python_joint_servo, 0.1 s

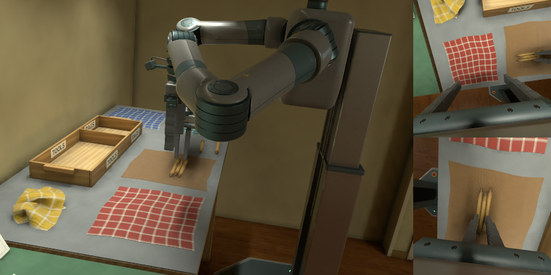R joints 86 10 -120 111 73 -63 18, 445 12 52, 0 0 -100, 100 -1 0, 22. L joints 58 62 -56 137 83 -104 70, 420 308 228, 0 0 -100, 0 -100 0, 128. Torso joints 802. Base. Camera 233 1319 604, 9 -94 -34, -99 -13 10
right.servo_j([1.505, 0.166, -2.097, 1.944, 1.282, -1.103, 0.306])
right.gripper.move(0.022)
left.servo_j([1.008, 1.073, -0.976, 2.388, 1.454, -1.816, 1.221])
left.gripper.move(0.128)
torso.move(0.802)
base.move(0.000, 0.000, 0.000)

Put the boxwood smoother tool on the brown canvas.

right.servo_j([1.553, 0.274, -2.125, 2.105, 1.240, -1.108, 0.347])
left.servo_j([1.009, 1.071, -0.976, 2.388, 1.454, -1.818, 1.224])
